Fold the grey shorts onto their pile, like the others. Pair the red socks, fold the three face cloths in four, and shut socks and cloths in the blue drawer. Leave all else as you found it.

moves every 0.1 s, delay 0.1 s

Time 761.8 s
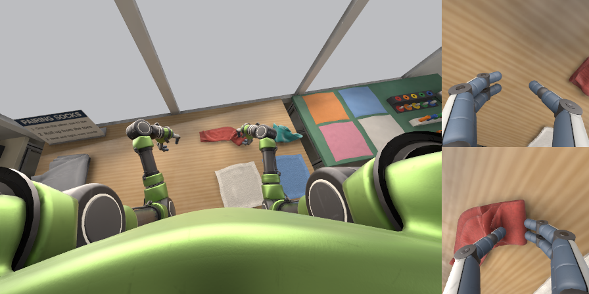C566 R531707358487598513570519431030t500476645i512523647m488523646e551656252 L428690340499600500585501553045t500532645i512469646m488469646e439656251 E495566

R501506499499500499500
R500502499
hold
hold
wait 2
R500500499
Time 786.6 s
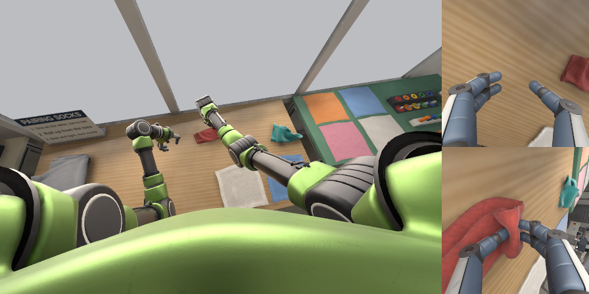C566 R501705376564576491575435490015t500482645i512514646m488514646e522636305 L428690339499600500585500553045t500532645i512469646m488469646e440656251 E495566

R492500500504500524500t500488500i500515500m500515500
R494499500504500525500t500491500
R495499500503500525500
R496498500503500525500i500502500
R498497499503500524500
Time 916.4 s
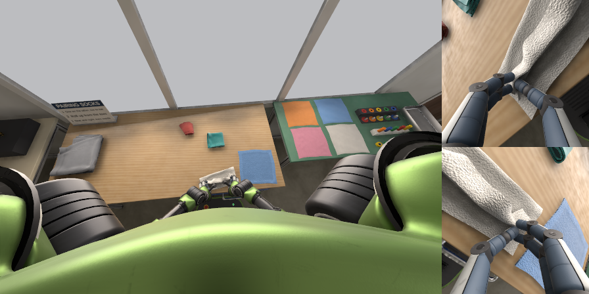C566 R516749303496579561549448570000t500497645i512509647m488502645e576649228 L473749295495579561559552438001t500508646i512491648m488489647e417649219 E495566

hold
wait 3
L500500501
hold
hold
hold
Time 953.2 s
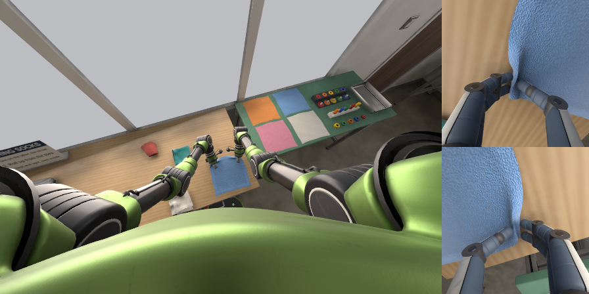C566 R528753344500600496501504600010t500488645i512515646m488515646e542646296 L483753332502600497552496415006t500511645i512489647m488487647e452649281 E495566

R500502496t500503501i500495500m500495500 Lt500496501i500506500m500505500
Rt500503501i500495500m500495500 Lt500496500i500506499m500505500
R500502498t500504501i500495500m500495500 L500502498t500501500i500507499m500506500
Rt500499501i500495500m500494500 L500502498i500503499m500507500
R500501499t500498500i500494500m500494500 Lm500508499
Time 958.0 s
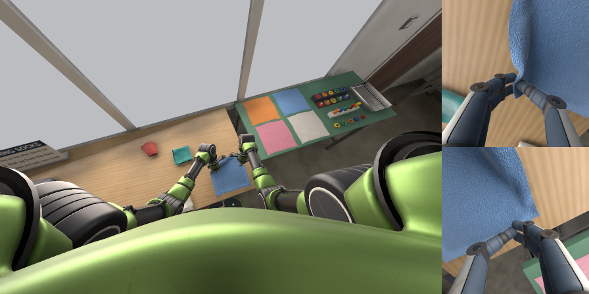C566 R530742336495598517501483599000t500493644i512503646m488503646e549656264 L485742324495598517552517416000t500511645i512493647m488494647e446656255 E495566

R497501508496496498500t500481502i500517501m500517501
R496501510495495498500t500477501i500520500m500521500
R495502510495494498500i500519500m500519500
R495502511495494498500
R495502510495494498500
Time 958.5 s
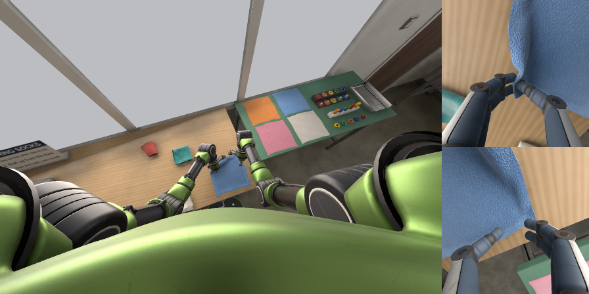C566 R528743340496599510494490599041t500469645i512527647m488527647e547654273 L485742324495598517552517416000t500511645i512493647m488494647e446656255 E495566

R496502510495494498500m500503500
R496503509495494498500
R496505508495494498500
R496507507494494498500
R496508506494494498500
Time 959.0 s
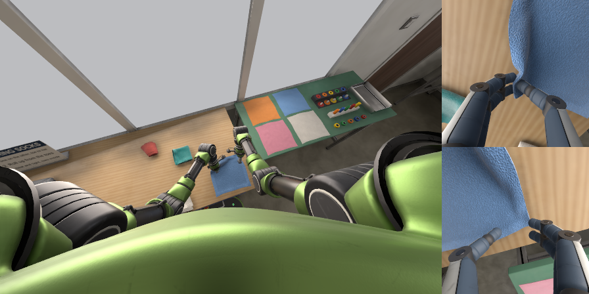C566 R527745343498600503486497599045t500468645i512530647m488530647e544652282 L485742324495598517552517416000t500511645i512493647m488494647e446656255 E495566

R497510505494494498500
R497511504495494498500
R498513503496495498500
R498515502
R498513501
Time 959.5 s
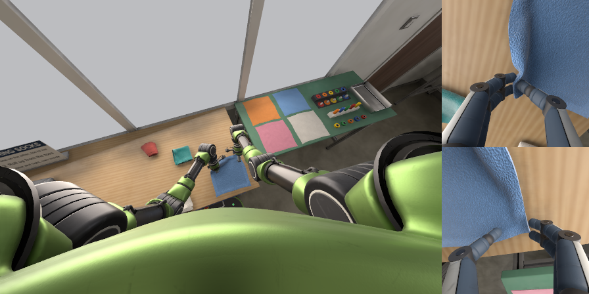C566 R526750345501600495478505597045t500468645i512530647m488530647e540647294 L485742324495598517552517416000t500511645i512493647m488494647e446656255 E495566

R499508500
hold
R500500499
hold
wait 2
R500500499
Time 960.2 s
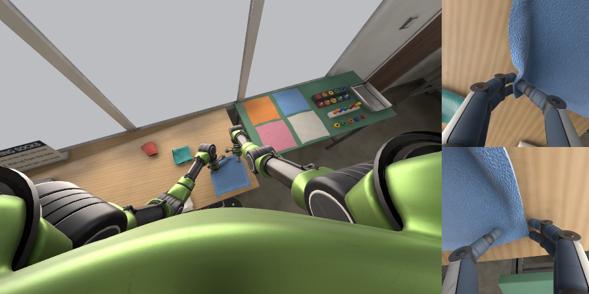C566 R525753346501600495478505597045t500468645i512530647m488530647e538643301 L485742324495598517552517416000t500511645i512493647m488494647e446656255 E495566

R500501499
R500502498
R500502498i500501500
hold
R500501498m500501500
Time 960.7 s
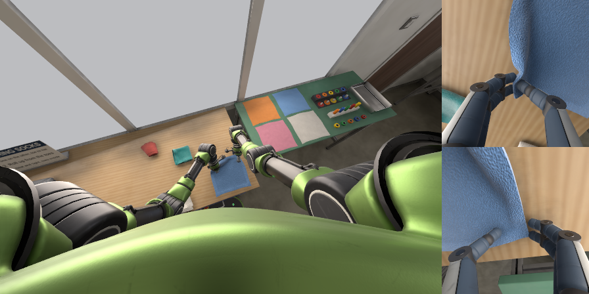C566 R525753346501600496478505597045t500468645i512529646m488530646e538643302 L485742324495598517552517416000t500511645i512493647m488494647e446656255 E495566

R500500498499500500500i500502500
hold
L500499499
Ri500503501m500502501
hold
Rt500501501
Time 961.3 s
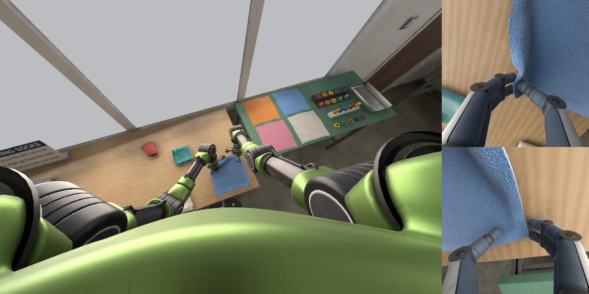C566 R525753346501600495478505597045t500468645i512530646m488530646e538642302 L485742324495598517552517416000t500511645i512493647m488494647e446656255 E495566

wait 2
R501500497t500506499i500496500m500496500
R501500494501500500500m500495500
R502501492t500506499i500495500
R502500491t500505500i500495500m500495500
R502500491i500495500m500495500
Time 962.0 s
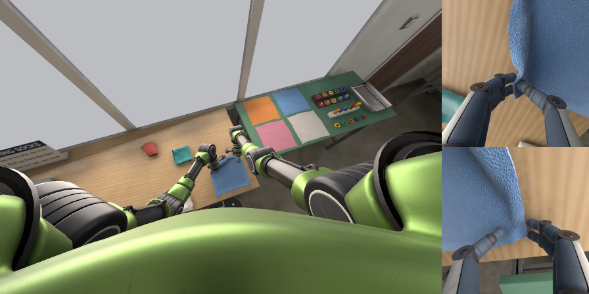C566 R526753345501600496478504597035t500475645i512527646m488526646e539645298 L485742324495598517552517416000t500511645i512493647m488494647e446656254 E495566

R502500492t500504500i500495500m500495500
R501501493t500504500i500495500m500495500
R501501494t500504500i500495500m500495500
R501501494t500503500i500495500m500495500
R501501494t500503500i500496500m500495500
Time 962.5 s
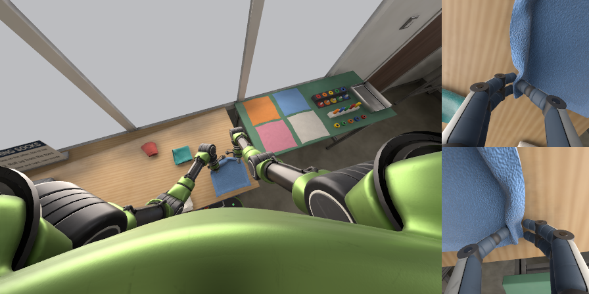C566 R526753342501600496478504597021t500482645i512520646m488519646e540646295 L485742324495598517552517416000t500511645i512493647m488494647e446656255 E495566

R501501493t500503501i500496500m500496500
R501500493t500503501i500496500m500496500
R501501494t500503501i500496500m500495500
R501501495t500504500i500495500m500495500
R501501496t500504500i500495500m500495500
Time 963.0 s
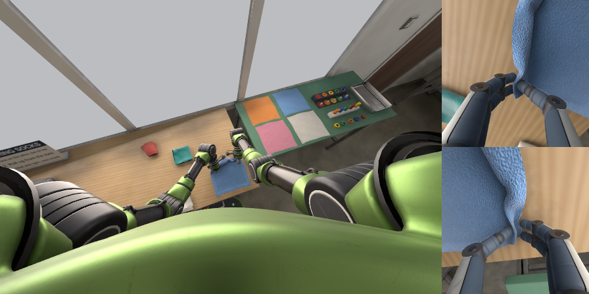C566 R527753341501600496478504597011t500487645i512516647m488514647e541648293 L485742324495598517552517416000t500511645i512493647m488494647e446656255 E495566

Rt500505500i500494500m500495500
Rt500505500i500494500m500494500
Rt500501500i500493499m500494500
Rt500500499i500497499m500493499
Rm500492499
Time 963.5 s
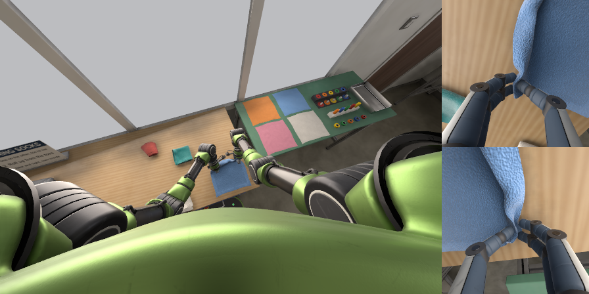C566 R527753341501600496478504597006t500489646i512514648m488509648e541648292 L485742324495598517552517416000t500511645i512493647m488494647e446656255 E495566

R501501497m500492499
Rt500504499i500495498m500496498
Rt500509497i500492497m500494496
Rt500514494i500488495m500490494
Rt500514494i500489496m500489495
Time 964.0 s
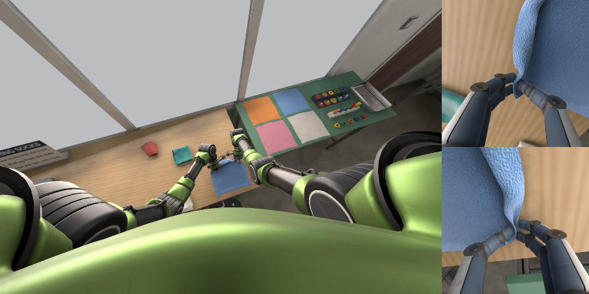C566 R527753340501600496478504597003t500488646i512511646m488506647e541648291 L485742324495598517552517416000t500511645i512493647m488494647e446656255 E495566

hold
hold
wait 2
R501496498504501501500
R502490496507502502500 L500499498
R505484490510503503500 L501498496
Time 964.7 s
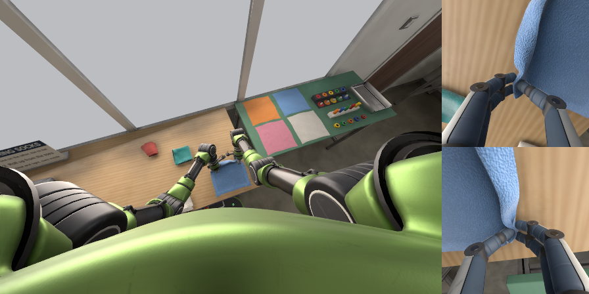C566 R527752340500600499478502598000t500489645i512508645m488505647e542650287 L485742324495598517552517416000t500511645i512493647m488494647e446656254 E495566

R508478486512504504500 L501496493502501501500
R510476482513504505500 L501496492503501501500
R511475481514504505500 L501495490504501502500
R510478478513504505500 L503493486505501502500
R509482476512504504500 L504491480506501503500
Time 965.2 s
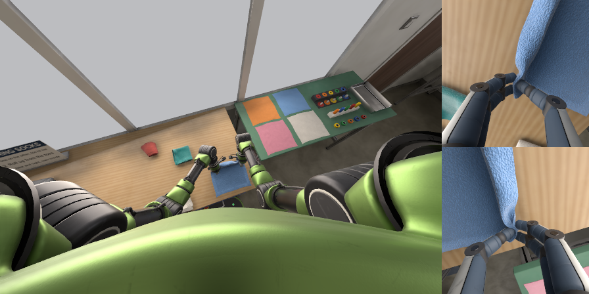C566 R530743334494599516484483597000t500490645i512508645m488506647e549656263 L486741321493598520551521416000t500511645i512493647m488494647e444656251 E495566

R508485474511503504500m500489495 L505489475508502503500
R508486473510503504500 L506488473508502503500
R509486472510503504500 L506488472509502503500
R508487474510503504500 L506489474508502503500
R506491481508502503500 L504492481506501502500
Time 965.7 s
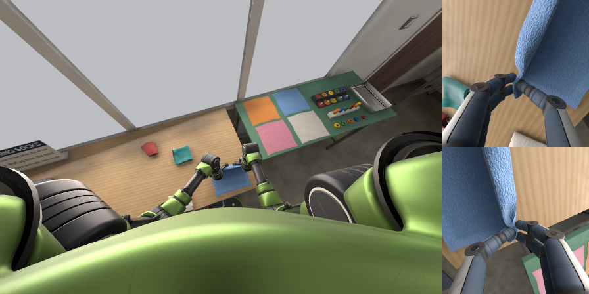C566 R533738325490595529489470595000t500490645i512508645m488506647e553656246 L488737312490595530548531418000t500510645i512493647m488494647e439656242 E495566

L502495489
hold
L500500499
hold
hold
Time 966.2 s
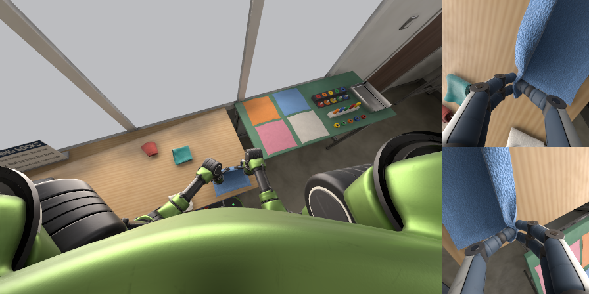C566 R534736322489593534491465593000t500490645i512509646m488506647e554655237 L489735309489593534547535419000t500510645i512493647m488494647e435656238 E495566

R500499499
hold
L500500498
hold
hold
R503505489504501502500 L503505489505501502500
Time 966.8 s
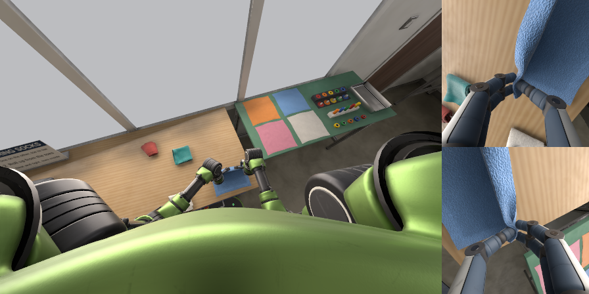C566 R534736322489593534491465593000t500490645i512509646m488506647e554655238 L489735309489593534547535419000t500510645i512493647m488494647e435656238 E495566

R506510479509501504500 L506510478509502504500
R508515470513502505500 L508515469513502505500
R508515468514501505500 L508516466515502505500
R508516468514501505500 L508518467515501504500
R508518471514501505500 L507520470514501504500
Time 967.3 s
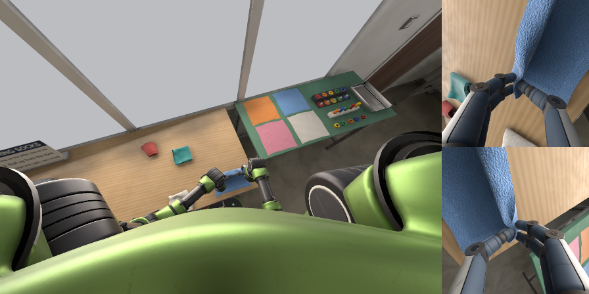C566 R537741314485587546495453588000t500490645i512509646m488506647e555651223 L491740300484587547543549424000t500510645i512493647m488494647e428655236 E495566

R508519472514501505500 L507522472513500504500
R507519474513500504500 L506521474512500504500
R505513481509500502500 L505515481509500503500
R503507489505500501500
hold
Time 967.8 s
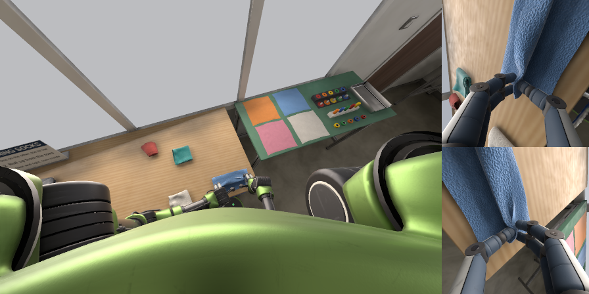C566 R539747305480578560498439579000t500490645i512509646m488506647e553646213 L494747291480577560539563433000t500510645i512493647m488493647e426655239 E495566

hold
hold
hold
hold
L499500500
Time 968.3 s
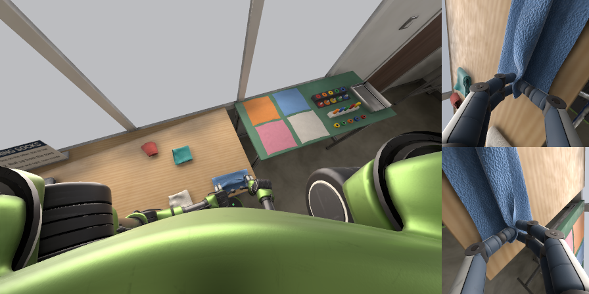C566 R539748304480577561499438578000t500490645i512509646m488506647e553646212 L494747290480576561539564434000t500510645i512493647m488493647e426655240 E495566

R500500501 L499500501
hold
hold
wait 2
R500499501499500499500t500509496i500495498m500492496 L499499501498500499500t500487494i500511494m500511494
R500498502498500499500t500498499i500504500m500503498 L499498502497500498500t500499498i500499498m500499497
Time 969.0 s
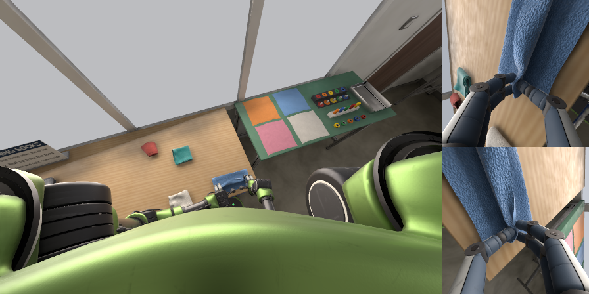C566 R539748304480577561499438578000t500490645i512509646m488506647e553646212 L494747290480576561539564434000t500510645i512493647m488493647e426655240 E495566

R500497504496500499500t500486501i500514501m500516500 L498497502496500498500t500512500i500486499m500486499
R500497504495500499500t500482501i500517500m500519499 L497497503495500498500t500517502i500482500m500482500
R500496505495500498500t500483501i500514500m500518500 L497497503495500499500t500517501i500483500m500483500
R500496504495500498500t500492500m500510500 L498497503495500498500t500509501i500491500m500491500
R500496504496500498500m500504500 L498497503495500498500t500503500
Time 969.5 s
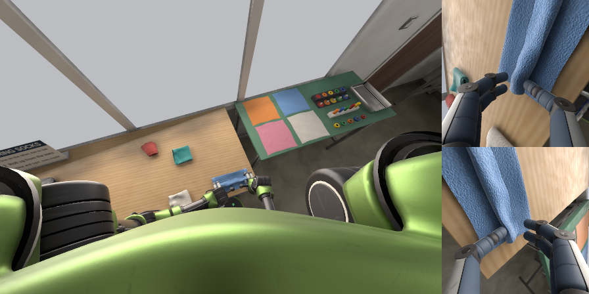C566 R540747306482580557498442581036t500473645i512525646m488525646e554647215 L493746291482581556541558430034t500526645i512476646m488476646e426655238 E495566

R500497504496500499500 L498497503495500498500
R499497504496500499500 L498497503495500498500t500499500
R499497504496500499500 L498497503496500499500
R499497503497500499500 L498497502497500499500
R500498502498500499500
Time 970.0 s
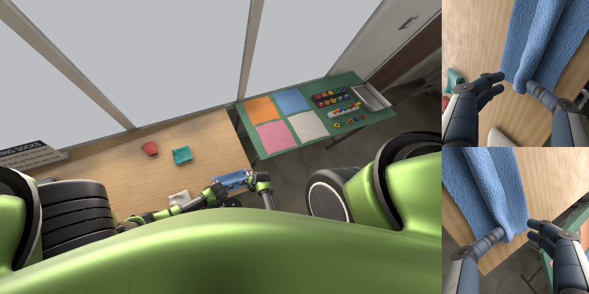C566 R539746307483584552497446584039t500472645i512527646m488527646e554648217 L492746292484584551542553426036t500527645i512474646m488474646e426655237 E495566

hold
hold
hold
R499502500493500498500 L500502501494500498500
R499503501486500496500 L500503503487500496500
